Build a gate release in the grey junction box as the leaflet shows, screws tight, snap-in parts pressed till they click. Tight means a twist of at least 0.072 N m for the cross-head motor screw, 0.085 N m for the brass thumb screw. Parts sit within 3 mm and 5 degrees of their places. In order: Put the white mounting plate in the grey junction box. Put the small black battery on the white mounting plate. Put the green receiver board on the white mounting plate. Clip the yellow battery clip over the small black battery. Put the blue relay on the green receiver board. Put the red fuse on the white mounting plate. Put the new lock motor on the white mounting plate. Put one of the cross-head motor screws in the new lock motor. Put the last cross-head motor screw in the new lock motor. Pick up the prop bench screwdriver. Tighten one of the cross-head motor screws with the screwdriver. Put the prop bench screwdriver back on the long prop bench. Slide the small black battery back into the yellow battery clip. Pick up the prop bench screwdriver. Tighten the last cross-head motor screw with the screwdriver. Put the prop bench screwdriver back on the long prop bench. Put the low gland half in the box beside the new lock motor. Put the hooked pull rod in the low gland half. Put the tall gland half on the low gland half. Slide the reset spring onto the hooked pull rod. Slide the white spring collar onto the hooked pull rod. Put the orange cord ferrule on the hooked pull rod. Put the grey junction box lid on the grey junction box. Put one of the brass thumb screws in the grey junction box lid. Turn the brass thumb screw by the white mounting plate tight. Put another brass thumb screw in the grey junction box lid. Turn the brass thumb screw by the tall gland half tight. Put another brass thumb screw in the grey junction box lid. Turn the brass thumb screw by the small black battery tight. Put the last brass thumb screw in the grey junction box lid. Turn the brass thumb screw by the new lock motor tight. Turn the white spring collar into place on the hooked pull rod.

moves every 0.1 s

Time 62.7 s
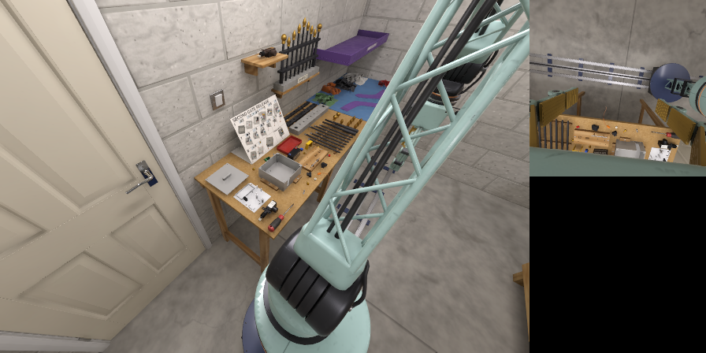C546 R634629398500600500437500423176e577460339 E449547

hold
B500505500
B500518500
B500533500
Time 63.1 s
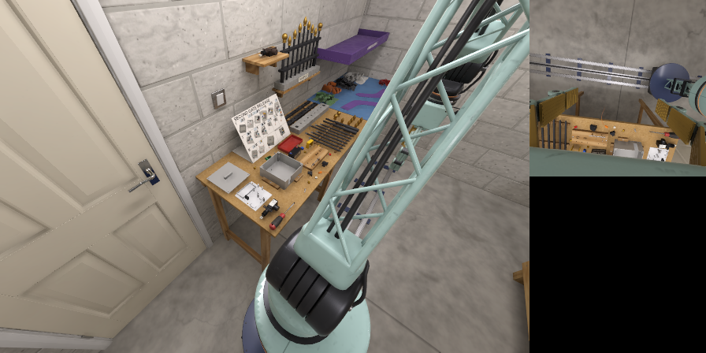C546 R634630398500600499437499423176e577461339 E449547

B500542500
B500544500
B500536500
B500522500
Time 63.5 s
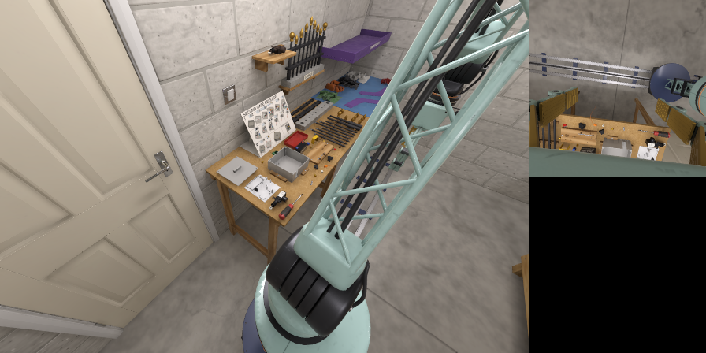C546 R634629399500600500437500423176e578460340 E449547

hold
hold
hold
hold
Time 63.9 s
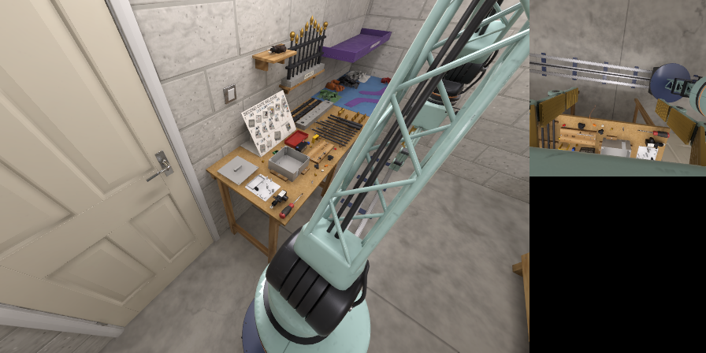C546 R634629399500600500437500423176e577460339 E449547

hold
hold
R495500508
R489500518
R482501530
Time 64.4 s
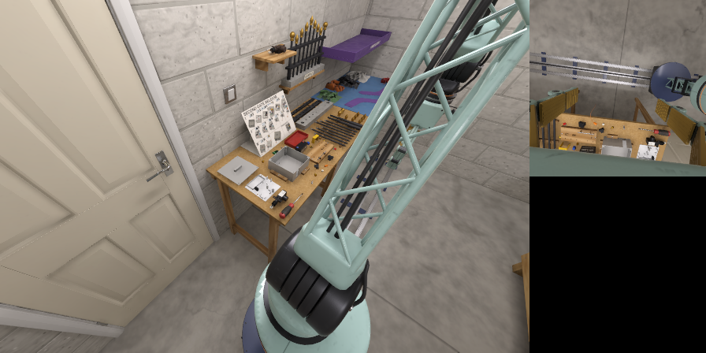C546 R632629402500600500436500423176e576461341 E449547

R477501538
R473502544
R472503547
R472504547
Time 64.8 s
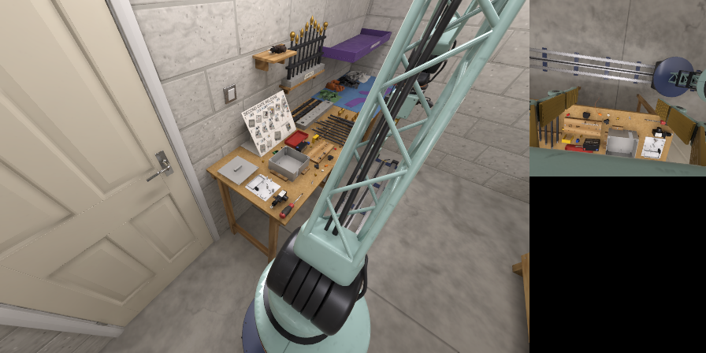C546 R621630420501600499436499423176e571464352 E449547

R472504547
R472505546
R471506546
R471507547
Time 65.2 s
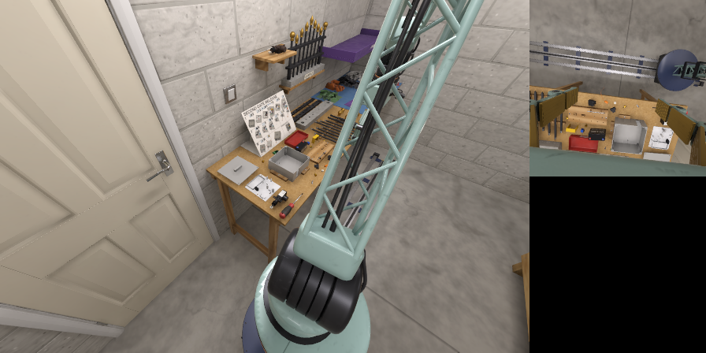C546 R608632441501600498436499423176e566469364 E449547

R472508547
R473509547
R472511546
R472512546
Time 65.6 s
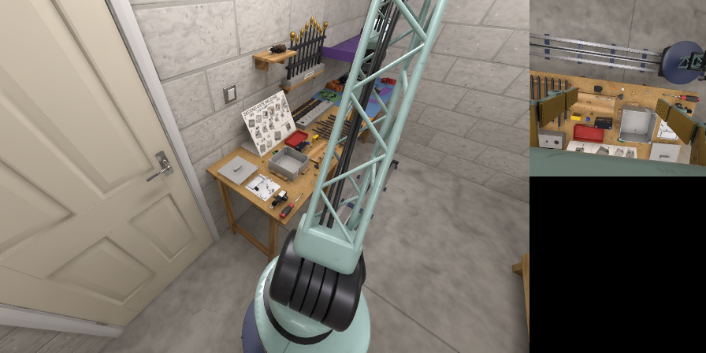C546 R596636461501600498436499423176e561477378 E449547

R473514546
R474516545
R474518545
R474521544
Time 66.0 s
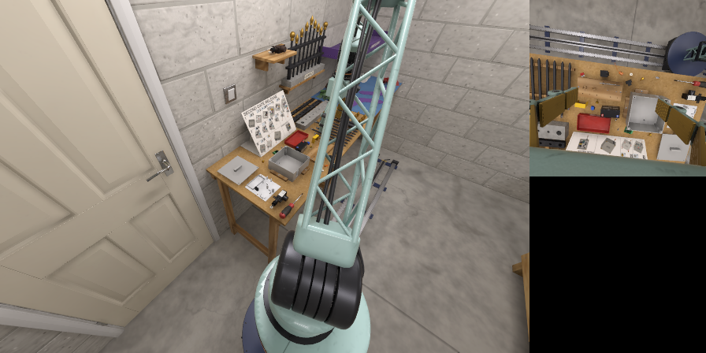C546 R585642478500600498436499423176e555488392 E449547

R475524543
R476528541
R478532538
R481536532
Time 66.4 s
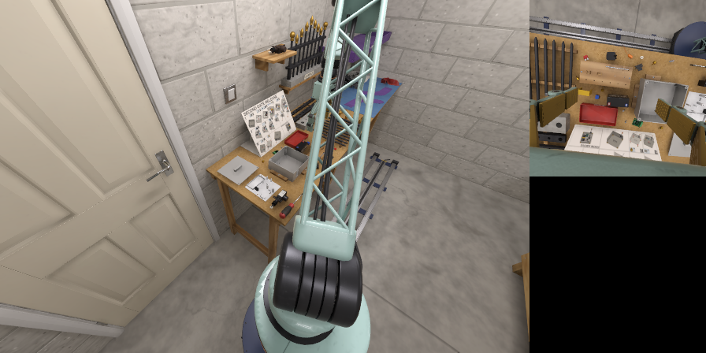C546 R573654499500600497436498423176e550503406 E449547

R485537526
R491531517
R496522509
R500510503
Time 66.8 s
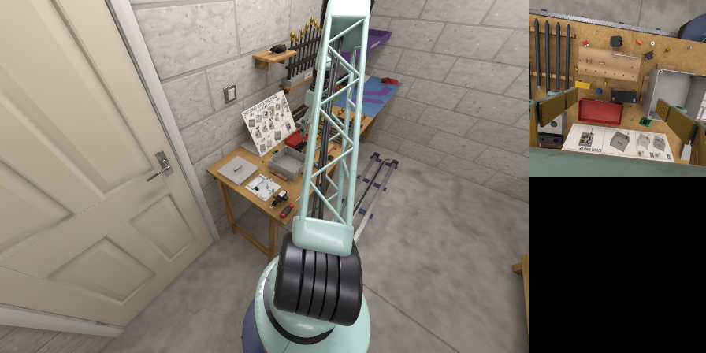C546 R568668506500600498437499423176e548514414 E449547

hold
R501500500
hold
hold
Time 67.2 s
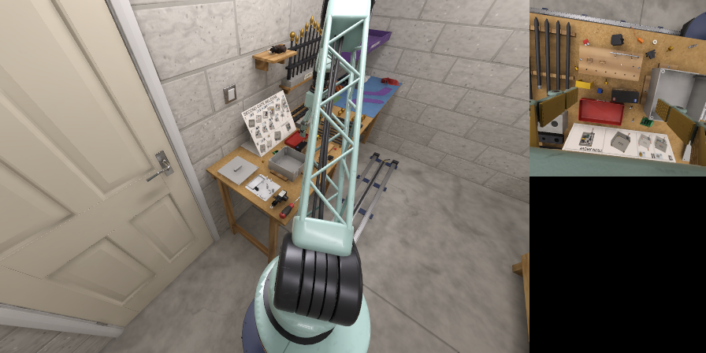C546 R568668507500600500437500423176e549513414 E449547

hold
hold
R501500501
hold
hold
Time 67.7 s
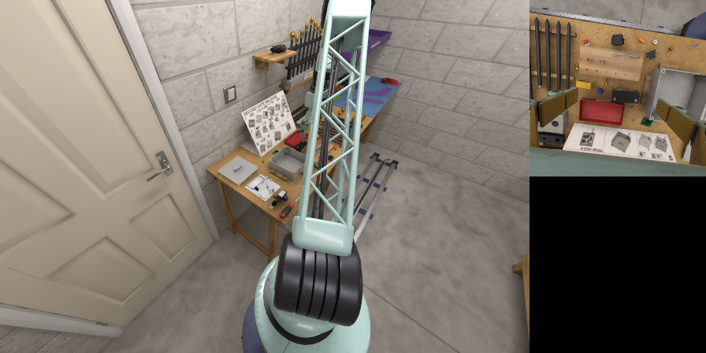C546 R568668507500600500437500423176e549513414 E449547

hold
R494500494
R487500487
R478499479
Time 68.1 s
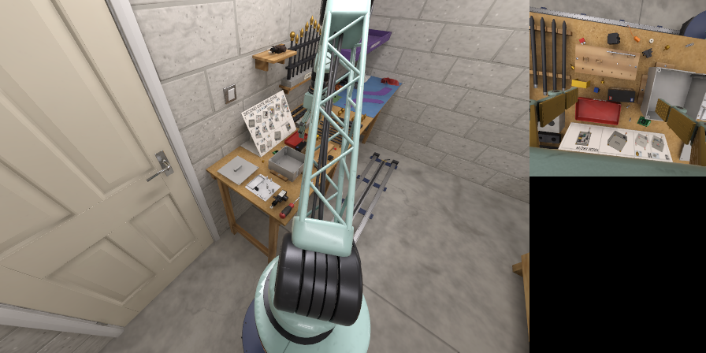C546 R565669503500600500437500423176e548511413 E449547

R472499473
R467499468
R465499465
R464500465
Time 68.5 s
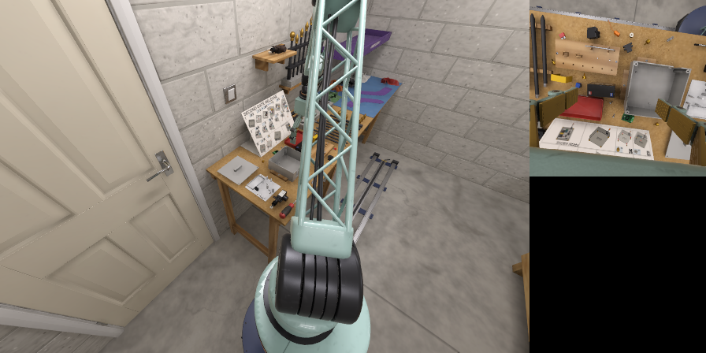C546 R552669491501600501436501423176e539501407 E449547

R464500465
R465500465
R465499465
R464499465
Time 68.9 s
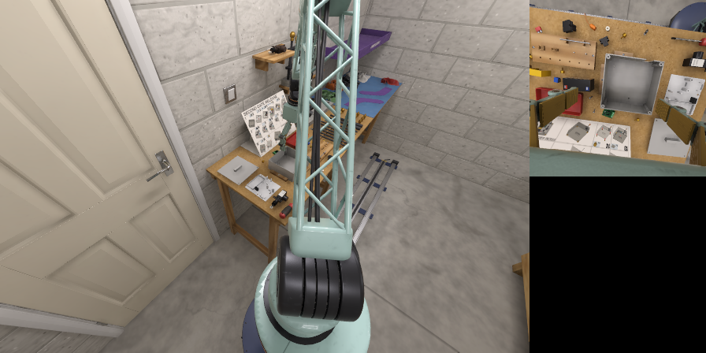C546 R534668474501600502436502423176e530492400 E449547

R464500465
R467500468
R471500471
R478500479
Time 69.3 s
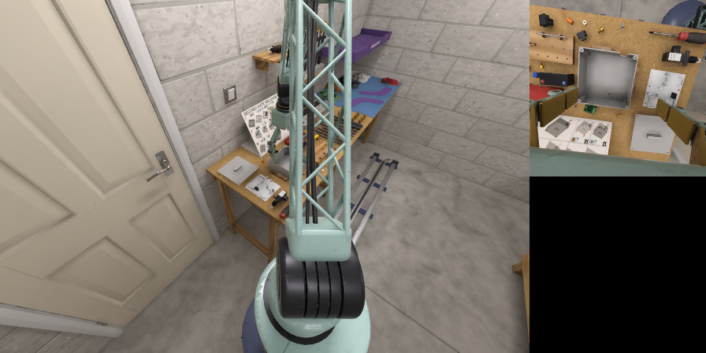C546 R521668460501600502437502423176e521485394 E449547

R485500486
R493501493
hold
hold
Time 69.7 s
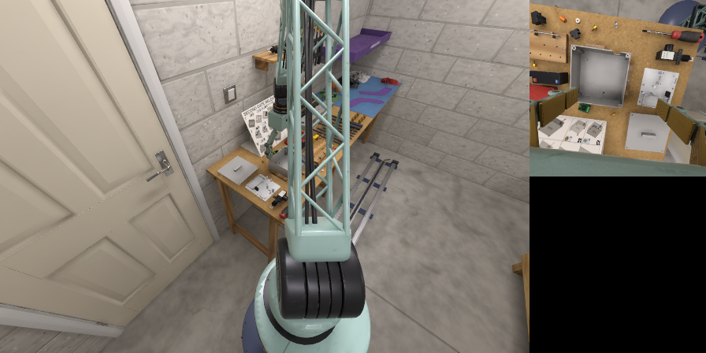C546 R518668457500600500437501423176e519484393 E449547

hold
R497494494498505499500
R493489485497511498500
R485490471496514497500
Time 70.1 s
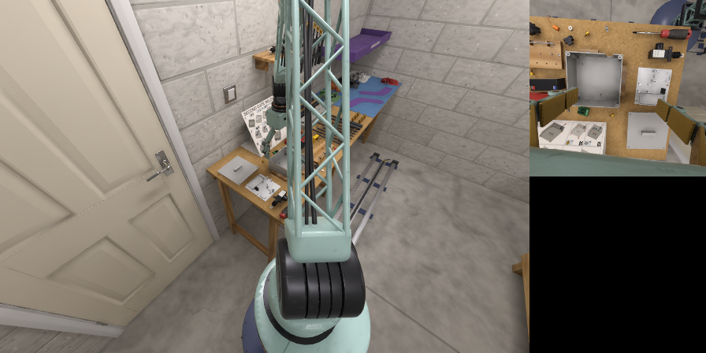C546 R516665453502600497428500430176e518483391 E449547

R480496460495516497460
R477507455495516497460
R477517454495515497460
R480529458495514498460
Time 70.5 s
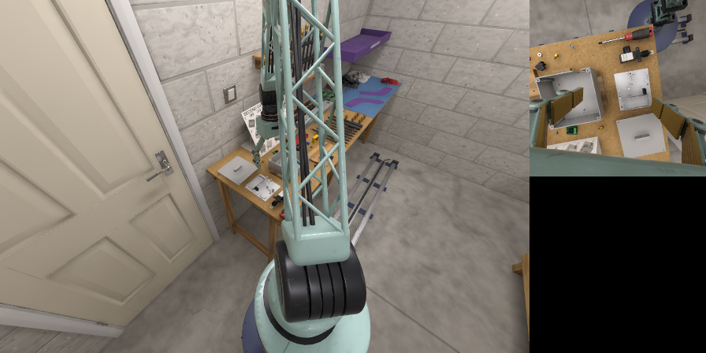C546 R506670434505599491414500449152e509480388 E449547

R483538465495513498460
R488544475495512498460
R491545483495510499460
R495535490497506500460
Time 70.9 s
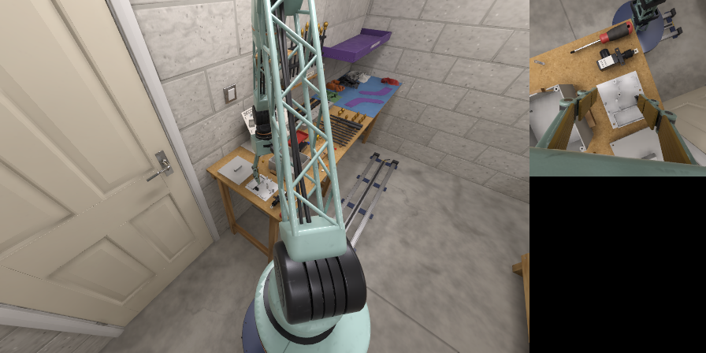C546 R502687424507599485407501464101e502491399 E449547

R498523495499503501460
R499511498500501501460
R500503500500500500462
R500500499500500500500
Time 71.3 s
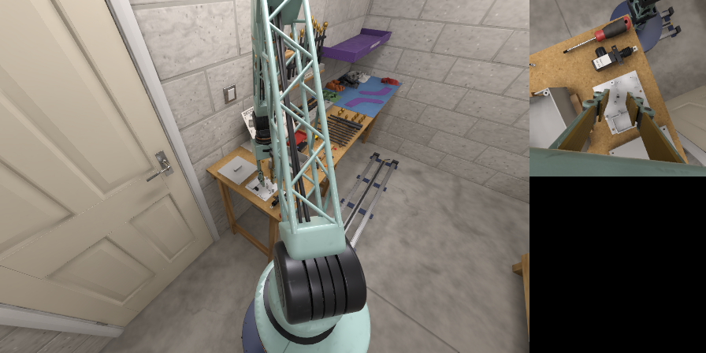C546 R501693423506598483406500466043e501496403 E449547

hold
R500501500500500500492
R500505500
R500510500
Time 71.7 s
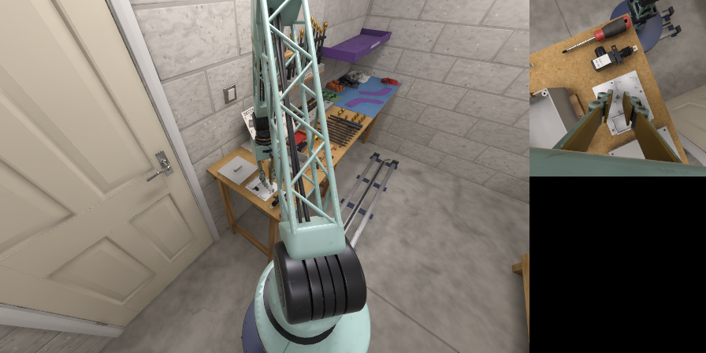C546 R501694423506598483406500466026e501497404 E449547

R500514500
R499514500
R499513500
R500511500
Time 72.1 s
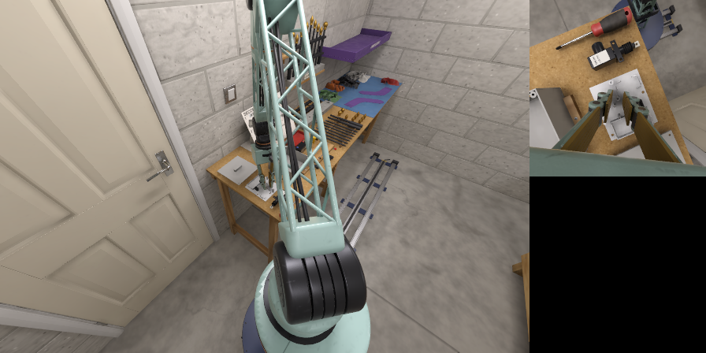C546 R501700423506598483406500466026e500502408 E449547

R500506500
R500502500
hold
hold
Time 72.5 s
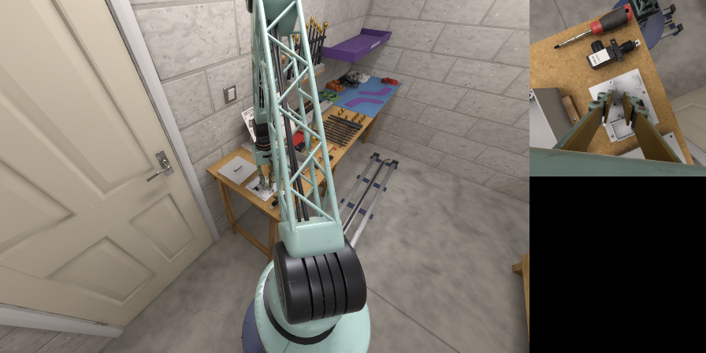C546 R501701423506598483406500466026e500504409 E449547

R500500500500500501474
hold
hold
hold
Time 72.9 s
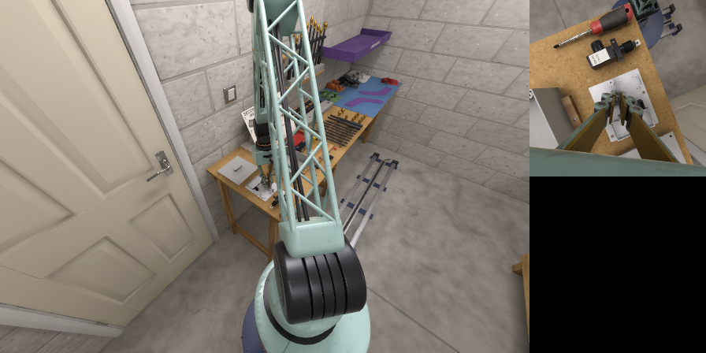C546 R501701423505598483406499466010e501503409 E449547

hold
hold
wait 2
R500491500
R500482501
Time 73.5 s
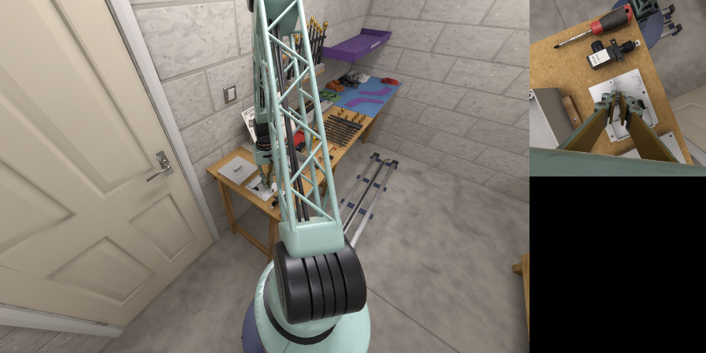C546 R501700422505598483406500466009e501502407 E449547

R503472503
R507467507
R514464516
R520465524499501499500
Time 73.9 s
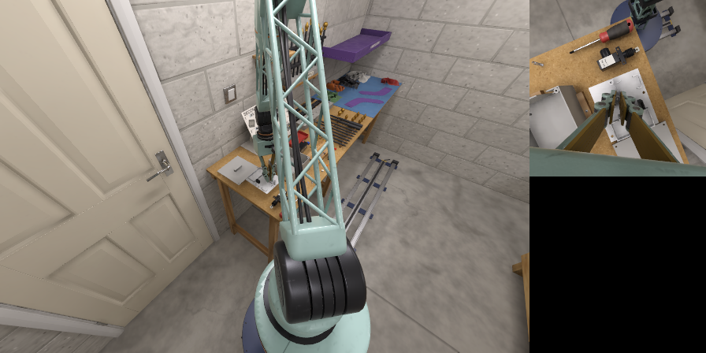C546 R504686426505599484406500466009e505492400 E449547

R524473529499509499500
R524480529500516500500
R521489525500521500500
R517493520500523499500
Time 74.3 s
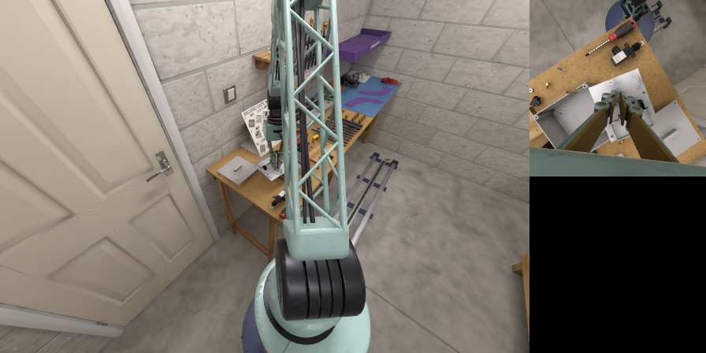C546 R513677438501598482401499487009e515489398 E449547

R515496518501523499500
R514497517501523500500
R514498517501523500500
R514499517501523500500
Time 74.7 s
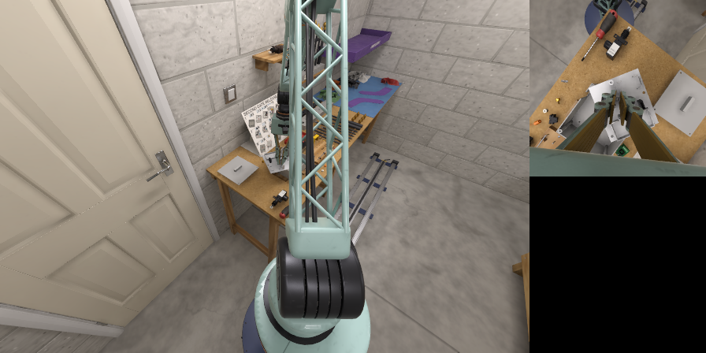C546 R520675446496598482403500523009e522491400 E449547

R514499516501523500500
R513500516501523500500
R512502515501523500500
R512503514501523500500
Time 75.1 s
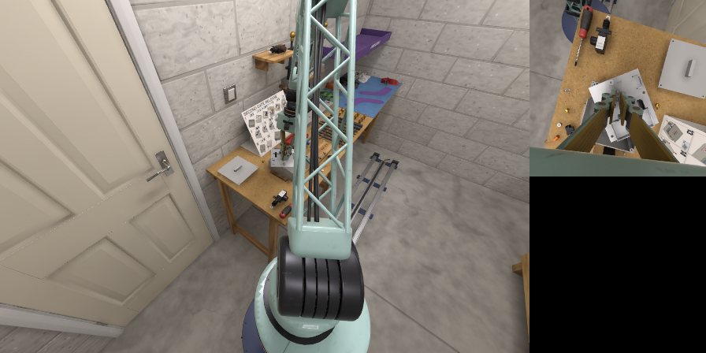C546 R525675452491598485415500552009e529493401 E449547

R511504513501523500500
R509504512501523500500
R508504510501523500500
R507505508501522500500
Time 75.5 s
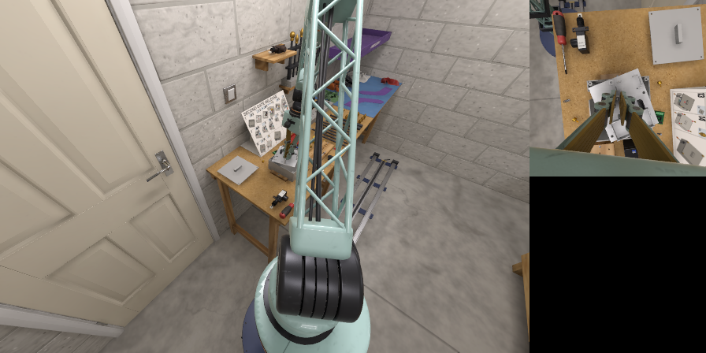C546 R529677457486598489438501579009e535495403 E449547

R505509506501521500500
R504513505501518500500
R502518503500510500500
R501523501
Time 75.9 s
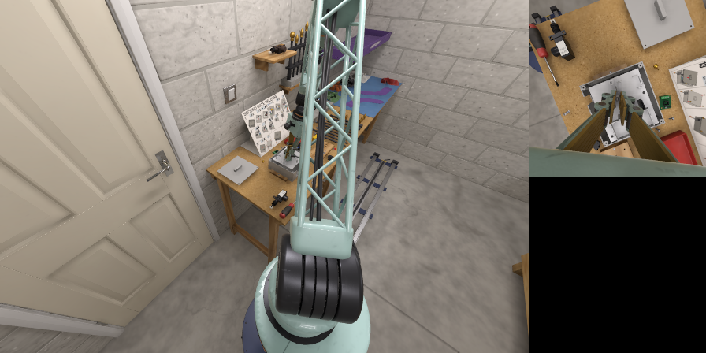C546 R532683460483598493464501593009e537499406 E449547

R500525500501500500500
R500524499
R500521500
R500517500
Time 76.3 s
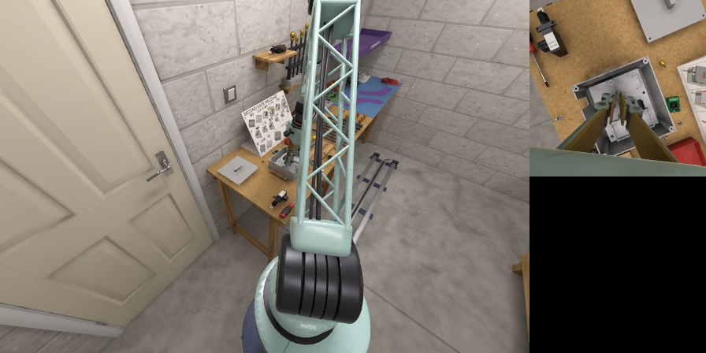C546 R532694460483598494464500593009e538506411 E449547

R500509500
hold
hold
hold
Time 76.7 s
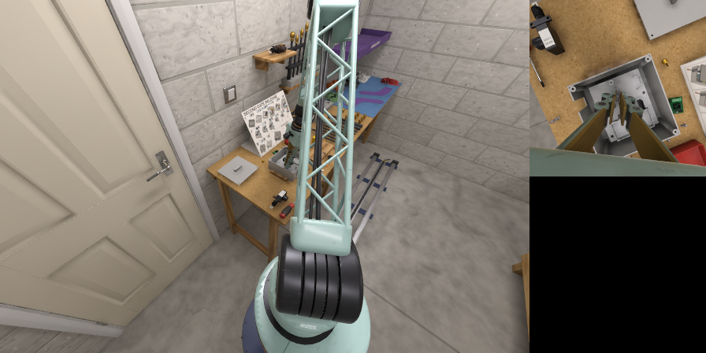C546 R532696460483598494464500593009e539508412 E449547

R500503499
R500506499
R500507500
R500506500
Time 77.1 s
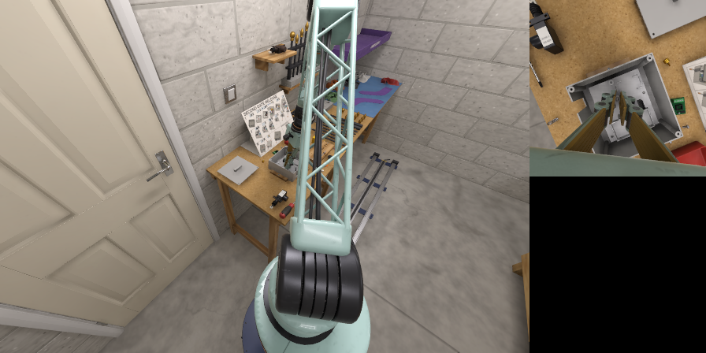C546 R532698460483598494464500593009e539509413 E449547

R500505500
R500505500501500500500
hold
hold
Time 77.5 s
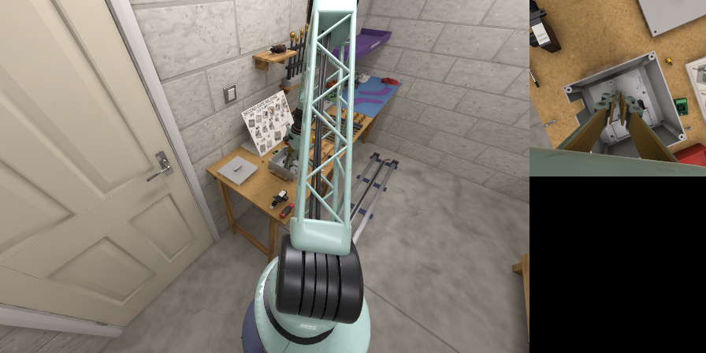C546 R532700460483598494464499593009e539510414 E449547

hold
hold
R500500500
R500501500
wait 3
R501500500500500500513
hold
hold
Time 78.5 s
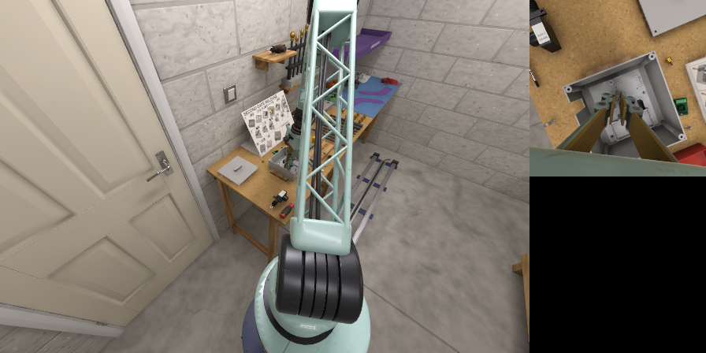C546 R532700460483598494464499593009e539511414 E449547

hold
hold
hold
R500499500
R500492500
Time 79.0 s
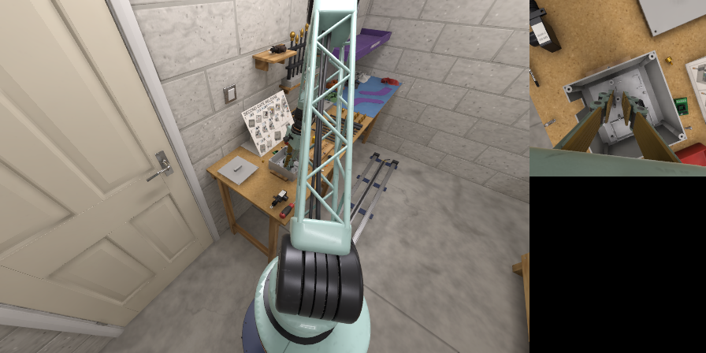C546 R532700460483598494464499593023e539510414 E449547

R500483500
R500476500
R500472500500498500500
R501464502500492500500
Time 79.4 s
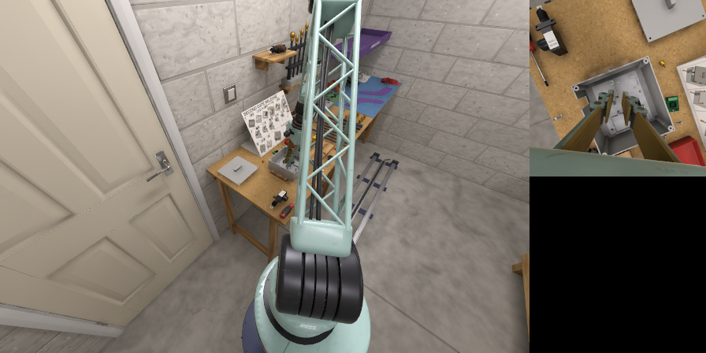C546 R532691460484599495463499593023e538503409 E449547

R502455504500485500540
R505450509501479500540
R507448512502476499540
R510450516502473499540
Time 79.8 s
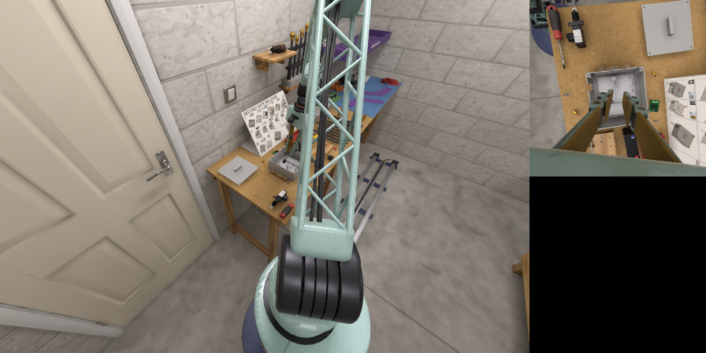C546 R533672462485599494442496581026e537491399 E449547

R512454520501471499540
R514461525501470499540
R515468527502469499540
R517477529502469499540
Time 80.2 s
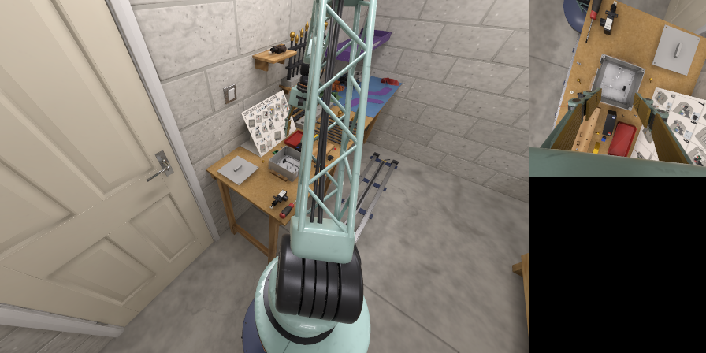C546 R540652473490599492410495543089e536487395 E449547

R518485531503470499532
R518496532503470500500
R518504530503470499500
R519514531504470499500
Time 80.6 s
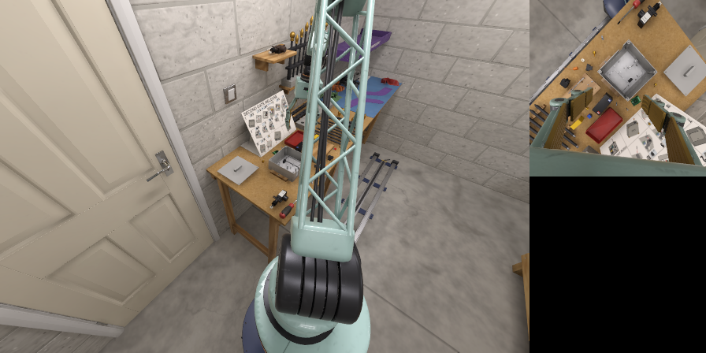C546 R547648486494599492400494498121e538493400 E449547

R517521530504470499500
R517531528504470499500
R514540526505470499500
R512547522505471499500
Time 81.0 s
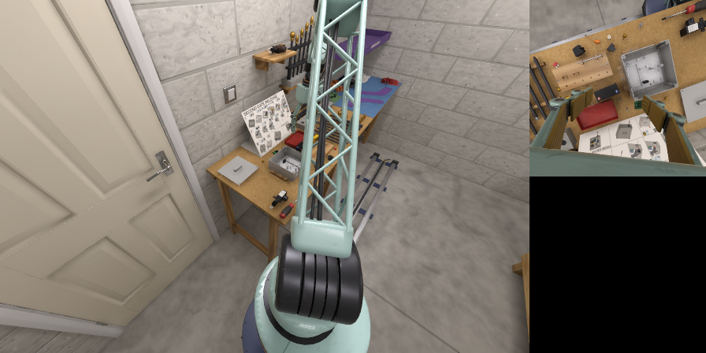C546 R554658497497600493409494459121e542505410 E449547

R511551518505473499500
R508552514505476499500
R506548509505479499500
R503536506505485499500
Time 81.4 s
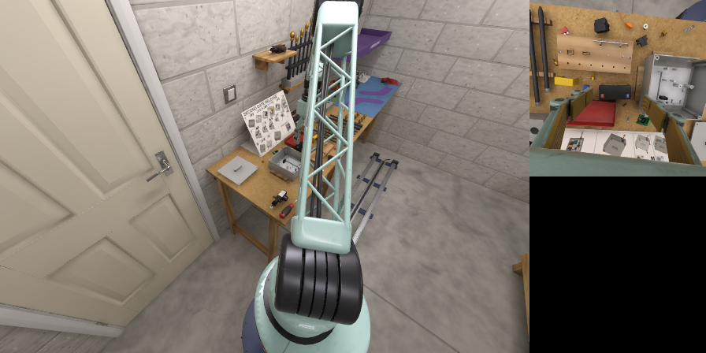C546 R558679504499600496432496427121e544519419 E449547

R502525503504491499500
R501512501503495499500
R500505500
hold
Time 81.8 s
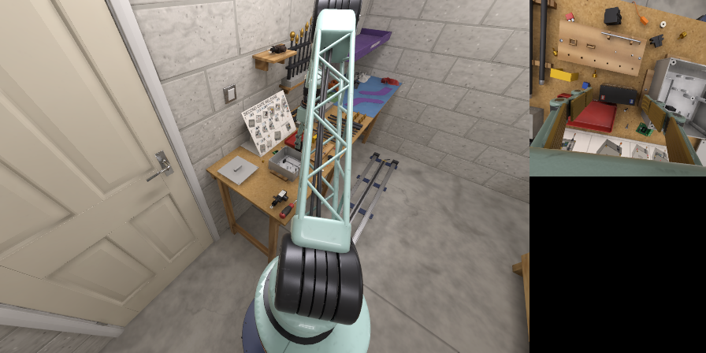C546 R558688505500600500442500418121e544522421 E449547

hold
hold
hold
R500506500500500500491
